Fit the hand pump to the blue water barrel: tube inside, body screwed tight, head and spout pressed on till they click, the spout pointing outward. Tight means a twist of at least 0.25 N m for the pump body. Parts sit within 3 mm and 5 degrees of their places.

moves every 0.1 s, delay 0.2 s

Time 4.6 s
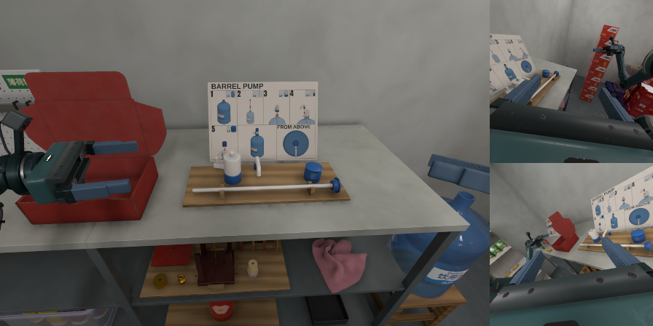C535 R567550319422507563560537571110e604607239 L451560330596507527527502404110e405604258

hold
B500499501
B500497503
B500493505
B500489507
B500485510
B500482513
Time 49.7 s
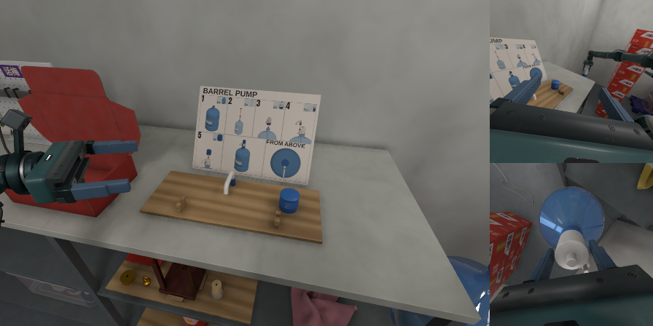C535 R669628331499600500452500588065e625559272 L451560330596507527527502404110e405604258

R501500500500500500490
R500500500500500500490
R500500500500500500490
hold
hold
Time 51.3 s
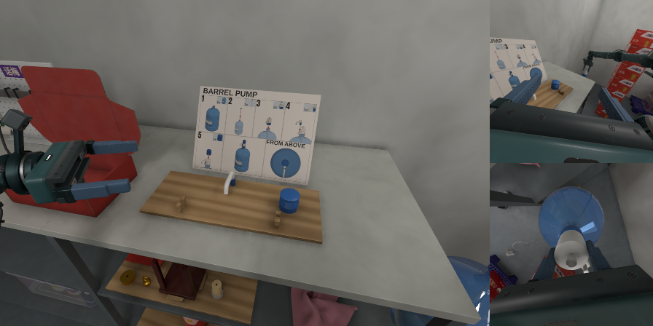C535 R669628332500600501548499588055e626558272 L451560330596507527527502404110e405604258

R500500498498553500500
R500500498498554500500
R500500498498554501500
R499500498498554501500
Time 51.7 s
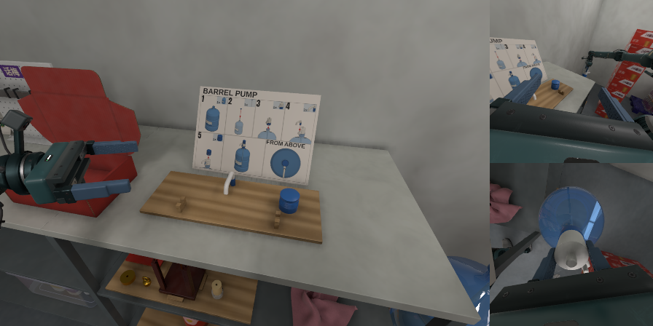C535 R669629332501600502598499518055e626558272 L451560330596507527527502404110e405604258

R499500498498553501500
R499500498498553501500
R499500499499554501500
R499500499499554501500
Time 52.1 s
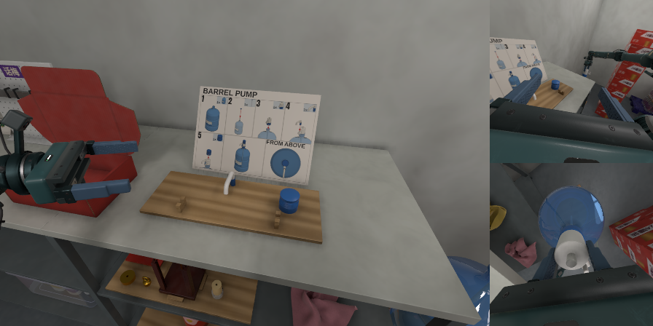C535 R669629332501600501587499451055e626558272 L451560330596507527527502404110e405604258

R499500499499553501500
R499500499499553501500
R499500499499554501500
R498500499499554501500
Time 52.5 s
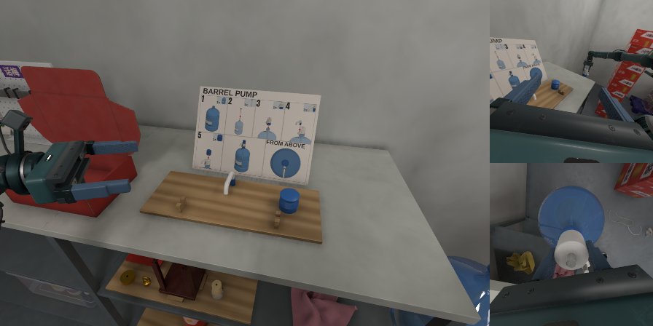C535 R669629332501600500518500402055e625559273 L451560330596507527527502404110e405604258

R498500499499553501500
R499500500499553501500
R499500500499554501500
R499500500499554501500
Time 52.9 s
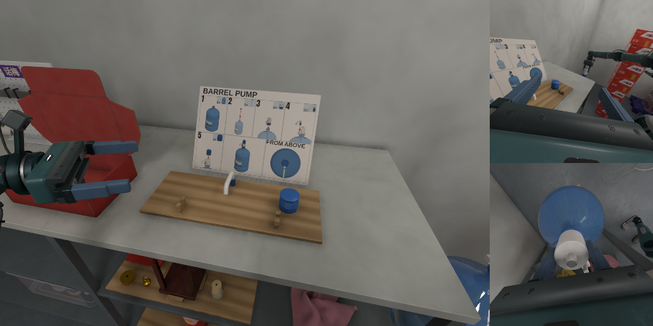C535 R669629331501600500443500418055e625559273 L451560330596507527527502404110e405604258

R499500500499553501500
R499500500499553501500
R499500500499550501500
R499500500499532501500
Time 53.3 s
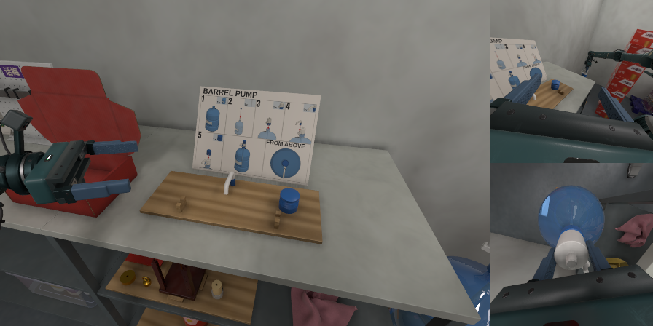C535 R669629331500600500404500473055e625559273 L451560330596507527527502404110e405604258

hold
R500500500499502501500
hold
hold
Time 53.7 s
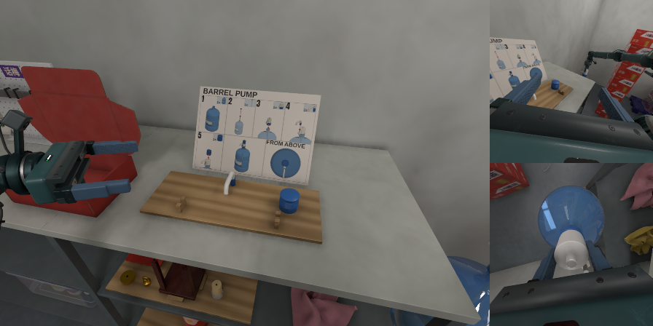C535 R669629331500600500404500529055e625559273 L451560330596507527527502404110e405604258

R500500500500500501511
hold
hold
hold
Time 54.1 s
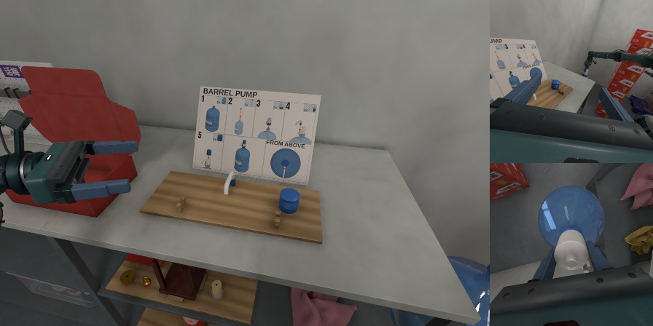C535 R669629331500600500405500530056e625559273 L451560330596507527527502404110e405604258

R499499501500496501500
R500500500500478501500
R500500500500458500500
R500500500500448500500
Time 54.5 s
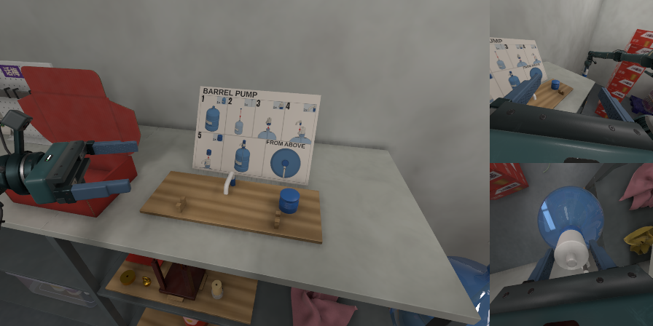C535 R669629331499600500404499528066e625559273 L451560330596507527527502404110e405604258

R500500500500447500500
R500500500501447500500
R500500500501446500500
R500500499500446501500
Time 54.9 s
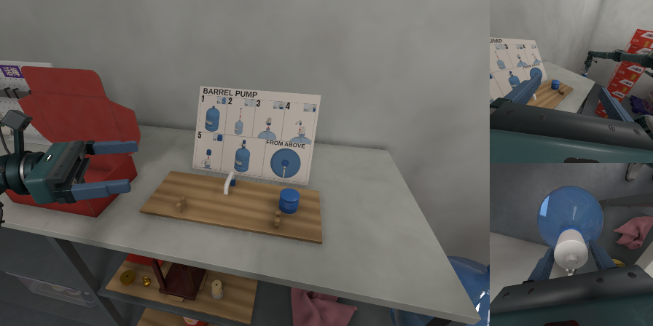C535 R669629332499600499405499470066e624559274 L451560330596507527527502404110e405604258

R500500500500446501500
R500500500501446500500
R500500500501447500500
R501500499501447500500
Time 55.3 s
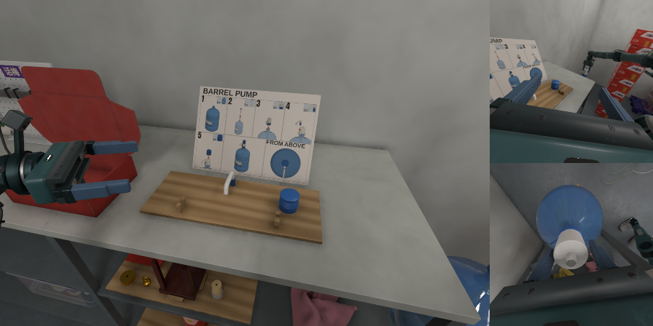C535 R669629331499600499463499407066e624559274 L451560330596507527527502404110e405604258

R500500501501446500500
R500500500500446500500
R500500500500446500500
R500500500501447501500
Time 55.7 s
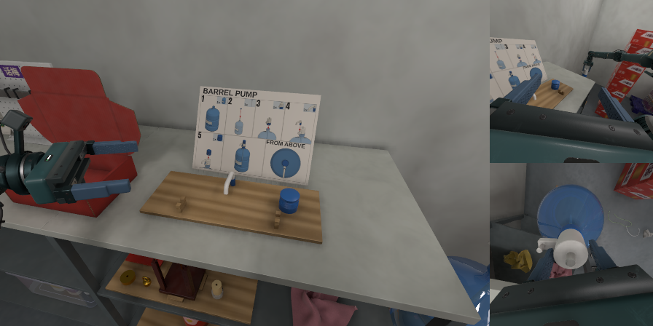C535 R669629331500600500540499408066e625559273 L451560330596507527527502404110e405604258

R500500500501447501500
R501500500500446500500
R500500500500446500500
R500500500501447500500
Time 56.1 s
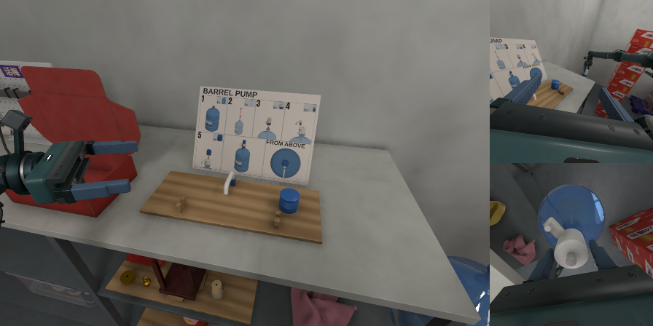C535 R669629331500600500593500463066e625559272 L451560330596507527527502404110e405604258

R500500500501447501500
R500500500501446501500
R499500501501446500500
R500500500500446500500
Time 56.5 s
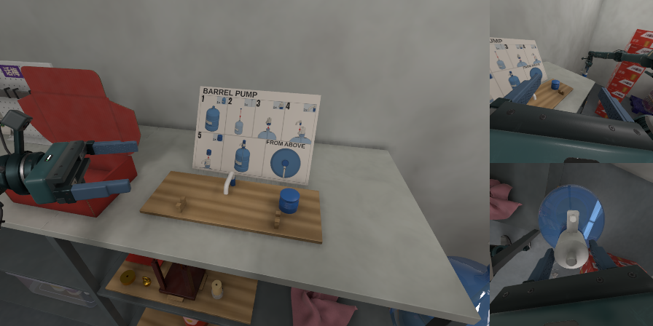C535 R669629331500600500592500540066e625559272 L451560330596507527527502404110e405604258

R500500500500446500500
R500500500501447500500
R500500500501447500500
R500500500500446501500
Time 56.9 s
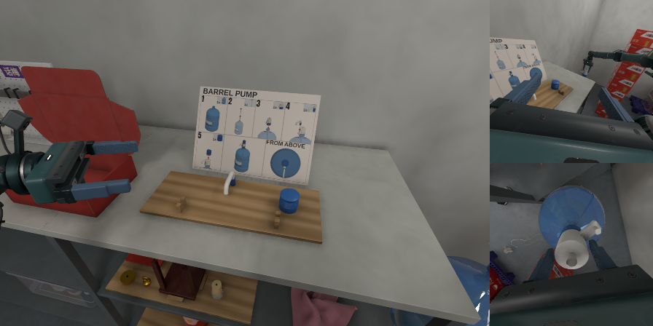C535 R669629332500600500544500590066e625559272 L451560330596507527527502404110e405604258

R500500500500450501500
R500500500500468500500
hold
hold
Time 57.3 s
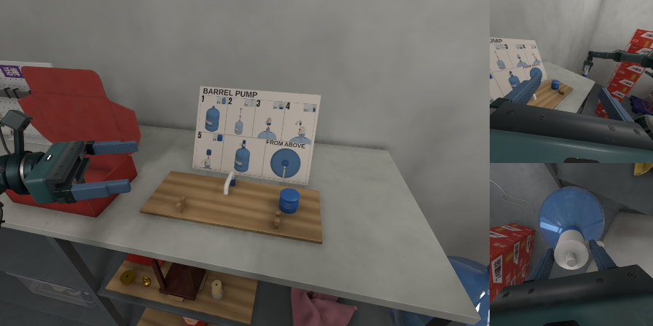C535 R669629332499600500468499595066e625560273 L451560330596507527527502404110e405604258

R500501500500500500460
R500500500500500500460
R500500500500500500460
R500500500500500500460
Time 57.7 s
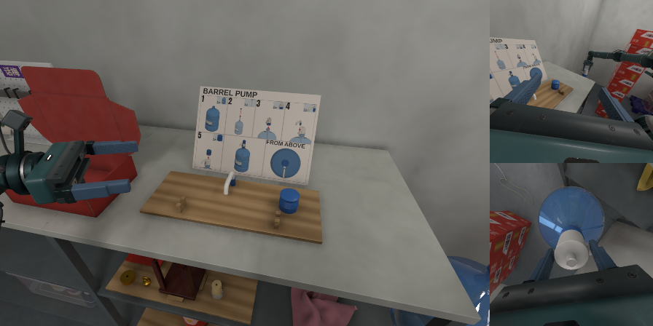C535 R669629331499600500451499587063e625560273 L451560330596507527527502404110e405604258

R500500500500500500490
R500500500500500500490
R500500500500500500490
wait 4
R500500500500522500500e501496500
R500500500500544500500
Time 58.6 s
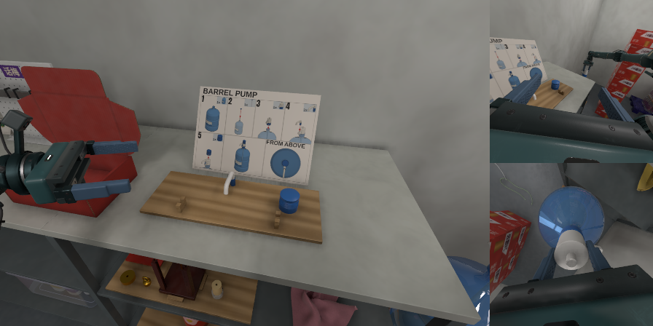C535 R669629331499600500451499587055e625560273 L451560330596507527527502404110e405604258

R500500500499553500500
R500500500499554500500
R500500499499554500500
R500500499499554500500
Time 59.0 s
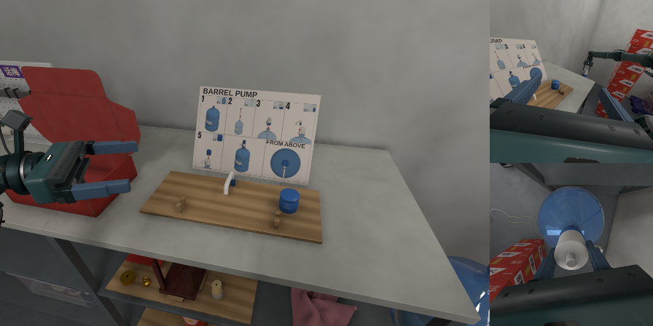C535 R669629332499600501509499600055e625559273 L451560330596507527527502404110e405604258

R500500499498554500500
R500500499498554500500
R500500499498554500500
R500500499498554500500
